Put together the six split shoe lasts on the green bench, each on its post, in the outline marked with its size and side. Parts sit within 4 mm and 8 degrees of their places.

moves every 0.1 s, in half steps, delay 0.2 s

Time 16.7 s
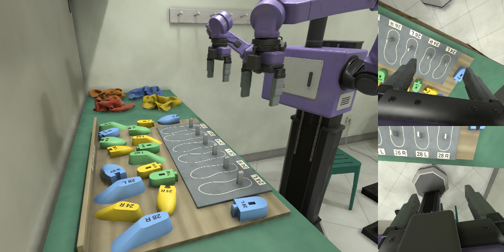C523 R532549500500600500445500583094e537499584 L551546408500600500555500416094e634479405

hold
B504500503
B516500509
B531501519
B545501527
L491508488 B555502533
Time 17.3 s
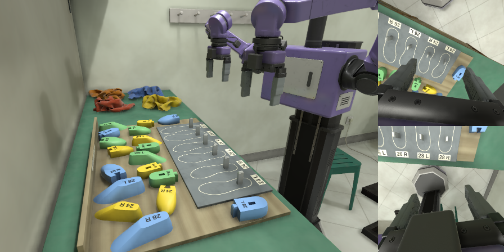C523 R528549495499600500443500582094e530500578 L550545404499600500557500418094e632479402

B561502534
R500500497 B560502535
B554501531
B544501527
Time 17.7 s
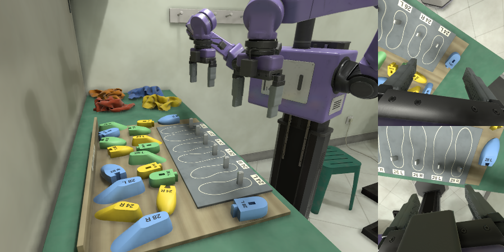C523 R507550466500600501434500575094e504499553 L539547377500600500566500424094e623479388

B531501519
L504496505 B515500509
B504500495
B499500479
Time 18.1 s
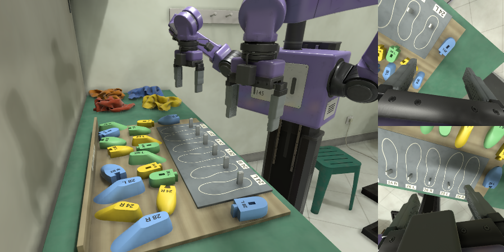C523 R500550453500600501431500572094e491499537 L535547366500600501569500428094e618479379

R504498508 L501496508 B499500462
B500500447
R494502501 B500500437
L496500502 B500500430
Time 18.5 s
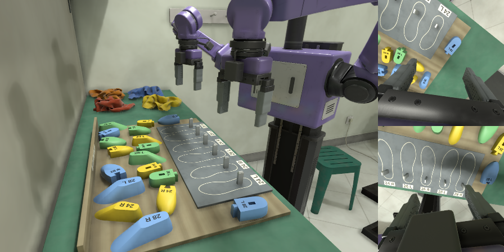C523 R499549464500600500438500578094e497499548 L526546374500600500562500421094e609479379

R501498506 B500500427
R504498505 B500500428
B500500435
B500500446
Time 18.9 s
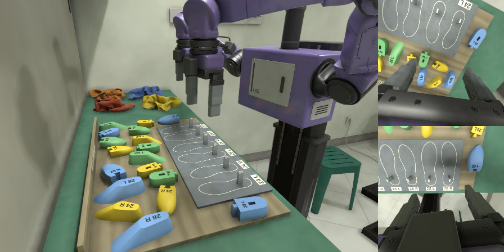C523 R498549489500600500457500590094e513500569 L504546395500600500542500409094e588479380

B500500461
R501500496 B500500478
L502500497
L504500495
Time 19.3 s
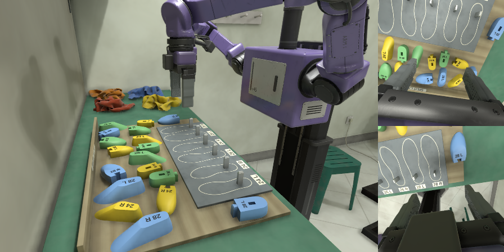C523 R499549499500600500466500594094e525500579 L496546405500600500533500406094e576479383

hold
R500500497
L500500500
hold
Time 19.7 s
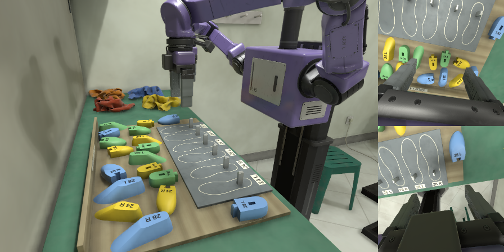C523 R499549499500600500466500594094e524500579 L496546405500600500533500406094e576479382

hold
R492506497500498500500 L495508494
R479512491499496502500 L489520484500502500460
R448524480498490503500 L473540466
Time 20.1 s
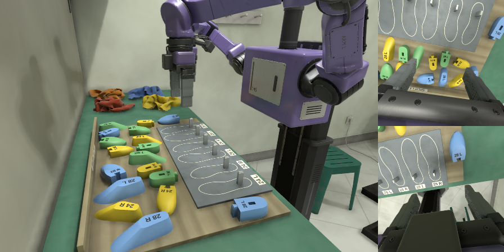C523 R499550498500600500466500594094e524499579 L496547404500600500534500406094e576479382

R412538467498482506467 L459560448500504500500
R374552450497474508500e437516441 L452582438500504500500
R349566441497470508500e425526427 L454602439500506500500
R333576434495466509500e420538417 L466616456
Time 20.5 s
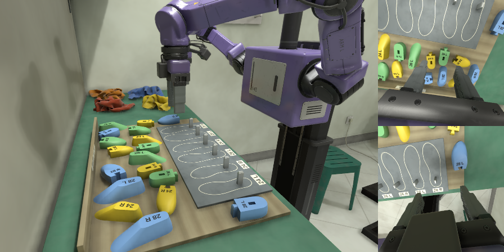C523 R485556493498600499457500590061e519500574 L490556397500600500532500405054e571483380

R329584433494464511500e422548409 L480624474
R326588434493464512500e425558404 L493626489
R328590432493464512500e432568399 L500622497
R325590432491464511500e437572385 L500614500
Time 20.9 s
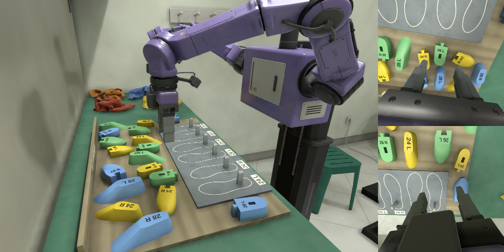C523 R459568483495600496441500581061e506506559 L487575393500600500530500405054e565491377

R328586432491464511500e446580374 L500602500
R338576435491468511500e457584366 L500582500
R351566440491470511500e472588357 L502562501
R384552453493476509500 L503540500
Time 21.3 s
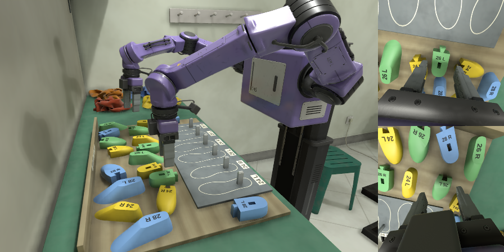C523 R435580473492599491428501570061e497518540 L487590392500600500530500405054e560497376

R415542467494482508500
R450528479
hold
hold
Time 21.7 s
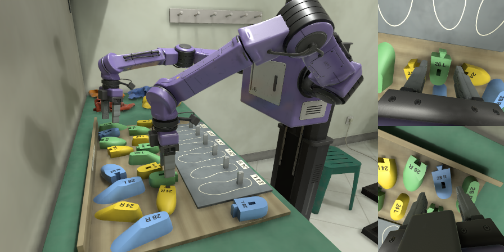C523 R420588467491599487421501561061e495529520 L487595392500600500530500405054e559499376

hold
hold
R500500500
L500502500
L500506500500502500500
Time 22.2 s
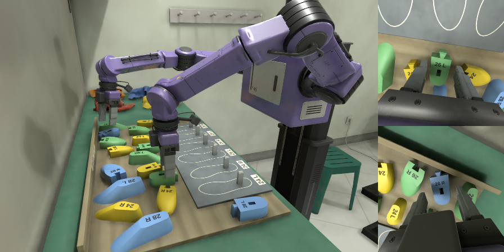C523 R419588466490598486420500561061e496530519 L487595392500600500530500405054e559499376

L499512502
L499518502
L500526500500502500500
L500534500
L500538500e491522495
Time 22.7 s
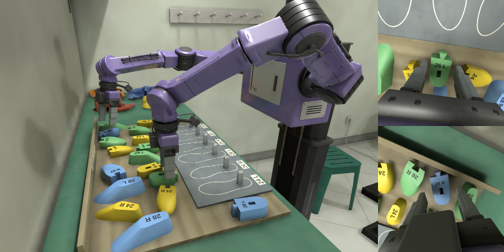C523 R419588467489598486420500561061e496530519 L487597393500600500529500404054e558501376

L500534500
L500524500
L500516500
L500508500500500500460
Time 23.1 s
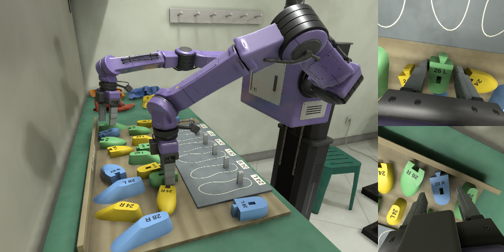C523 R418588467489598486420500561061e496530519 L487603392500600500529500404054e556504376

L500504500500500500460
L500500500500500500490
L500500500500500500490
L500500500500500500490
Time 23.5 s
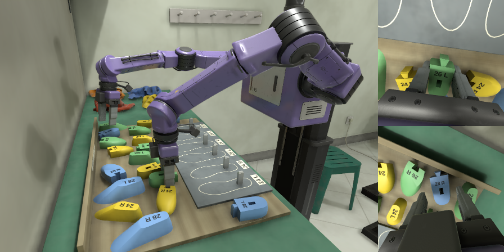C523 R419588467489598486420500561061e496530519 L487604392500600500529500404044e556504376

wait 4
L500482500
L500460500500502500500
L502430504500508500500
L508412509500520500500
L520414520500546500500e537468485
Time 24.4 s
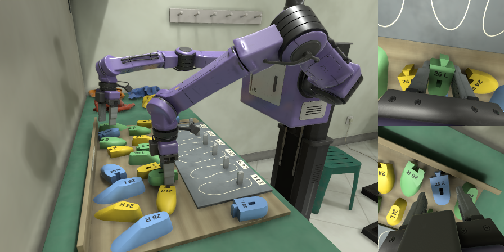C523 R418588467489598486420500561061e496530519 L487599392500600500528500404044e557502376

L528430529500572500500e537478478
L538456539500596500500e532494472
L541478545498612499500e526504470
L546492548498620499500e522512469
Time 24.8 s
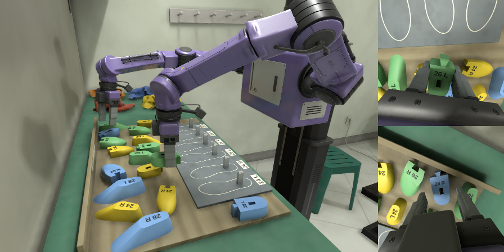C523 R419588467489598486420500561061e496530519 L490587396500600500496500400044e563497373

L546498551498622499500e517518468
L549500551501622498500
L548500550501622498500
L548500550501624498500
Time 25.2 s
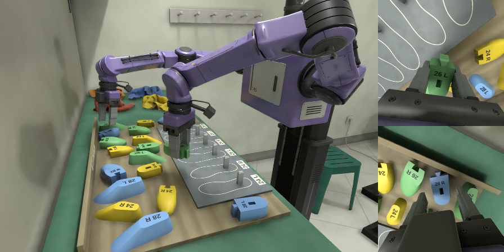C523 R418588467489598486420500561061e496530519 L498586405500600500430500429044e566499368

L546500551500624500500e507526478
L548500552500624500500e507528478
L546500551500624500500e506526479
L548500550500624500500e503526482
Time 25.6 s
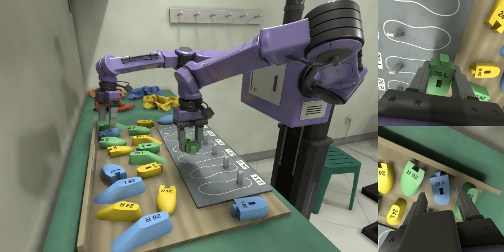C523 R419588467489598486420500561061e496530519 L505586412500600500402500481044e568503364

L548500550500624500500e498526486
L549504551500624500500e495532486
L548508550500622500500e492532491
L546512548500618500500e489532494
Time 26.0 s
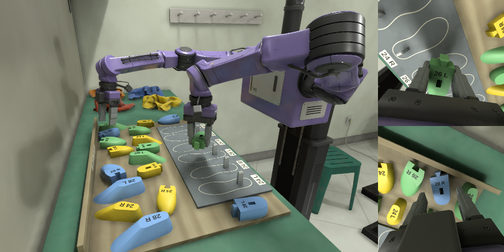C523 R419588467489598486420500561061e496530519 L512586420499600500411500547044e568507362

L541510545501608498500e488528496
L533508536501586498500e490522497
L523504526500560500500e493514499
L513502515500534500500e496510499
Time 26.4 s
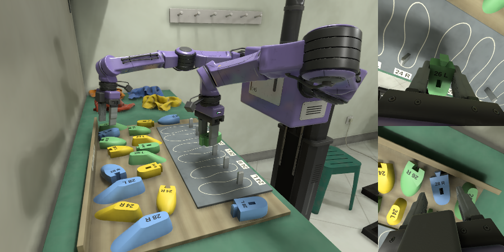C523 R418588467489598486420500561061e496530519 L520588428500600500458500591044e566512361

hold
hold
hold
hold
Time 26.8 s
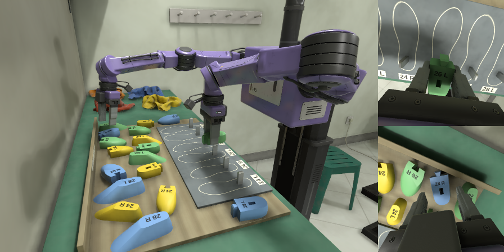C523 R418588467489598486420500561061e496530519 L521588429500600500467500595044e566513361

R503518500 L500504500
R506536499 L501510498500498500500
R506548499 L501518498
R503550500503500500500 L500524500
R500550500 L500534500
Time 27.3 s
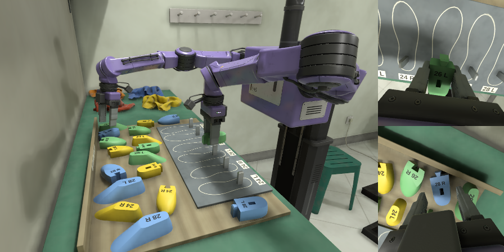C523 R419593466490598486420500561061e495532520 L521590429500600500467500594044e565513361

R500550500 L500542500
R500544500 L500548500
R500534500 L500548500
R502522501 L500542500
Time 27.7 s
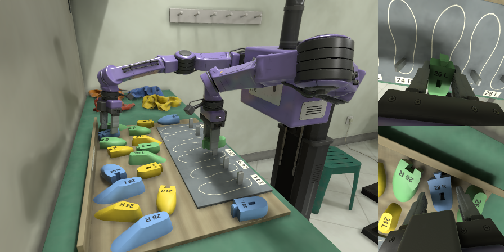C523 R419599466490599487420500561061e496535518 L521595429500600500467500594044e564516361

R502512501 L500534500
L500520500
R500502500
hold
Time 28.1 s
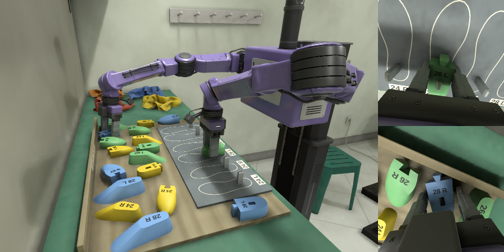C523 R419603466490599487420500561061e496537518 L521601429500600500467500594044e562519362

R500500500500500500460
R500498500500500500460
R500498500500500500460
R500498500500500500490
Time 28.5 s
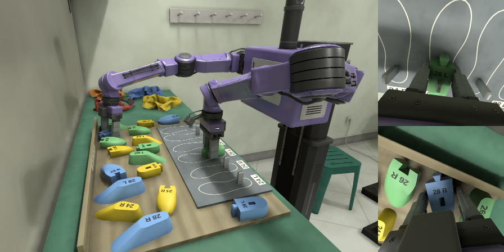C523 R419603466490599487420500561048e496537517 L521602429500600500467500594044e562519362

R500498500500500500490
R500498500500500500490
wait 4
R500500500 L500502500500500500511
hold
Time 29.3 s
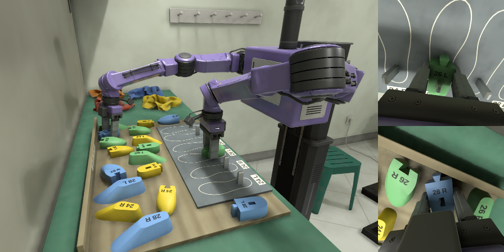C523 R419603466490599487420500561048e496537518 L521602429500600500467500594044e562519362

hold
hold
R500490500 L500490500
R500476500 L500474500e507490498
R500450500 L502450497e516482492
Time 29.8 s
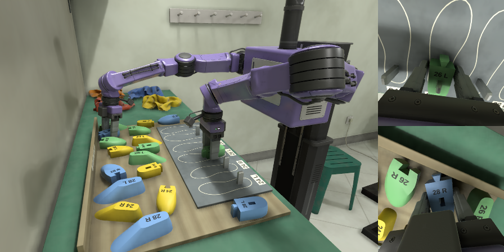C523 R419603466490599487420500561048e496537517 L521601429500600500467500594055e562519362

R502424501 L505428491
R512406504500502500500 L510422467500502500500
R528404509500506500500e494442556 L520434435500504500500
R556422516500510500500 L530454399500506500507
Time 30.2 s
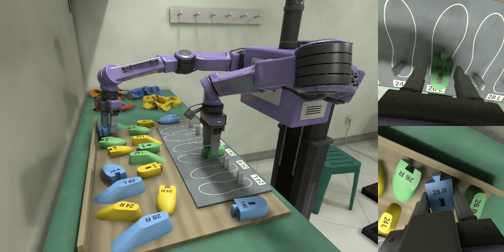C523 R420591467489599487421499561048e495531519 L521591426500600500467500594055e566515360

R587448525500518500500 L539476371500508500500e625524430
R620474535501522498500 L546490353500510500500e641542432
R647490543500528497500 L551498340500510497500e653556439
R663498548500530497500 L554504332498512499500
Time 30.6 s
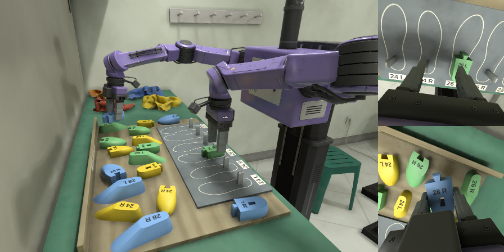C523 R433583471487599489427498568048e496521536 L527587407499600501471499596062e584517350

R670500551500534497500e542456622 L554516326498512499500
R675504552500534497500e547464610 L554530329498512499500
R675506552498534496500e548474598 L551542337498510499500
R675510552500534497500e549480586 L546544356497508498500
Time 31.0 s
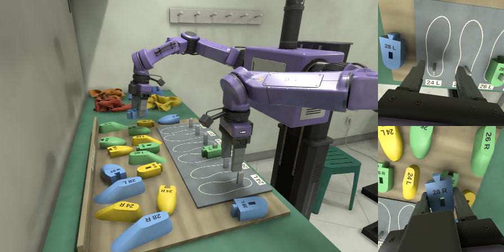C523 R455583477485598490438498579048e502513556 L534588383499600501477499597062e608527344

R674518554501534496500e547486577 L536534389497506498500
R669524553501534496500e544492564 L526520424
R659524550500532497500e540494553 L515510458498504499500
R639518542500528497500e532496543
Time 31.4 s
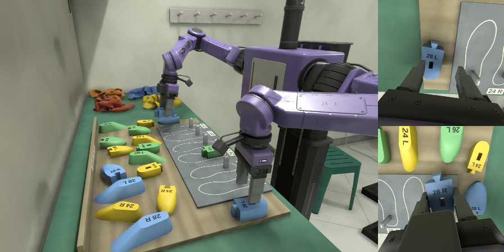C523 R482584485484598493454499589048e509511569 L540594364500600501480499598062e622534344

R607510532500522497500
R571506522
R539504512501508498500
hold
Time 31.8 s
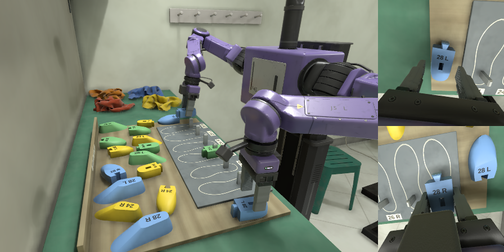C523 R501587491484599494466500594048e514510575 L541594362500600500481500598062e623534345

hold
hold
hold
R500506500 L499512502
R498514499 L499524502
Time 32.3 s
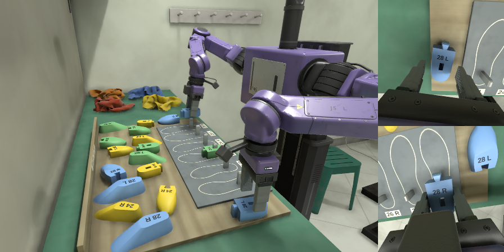C523 R503587492484599495467499594048e514510576 L541594362500600500481500598062e623534345

R498522499 L499540502
R498528499 L500546500
R500536500 L500542500
R502542501 L500534500
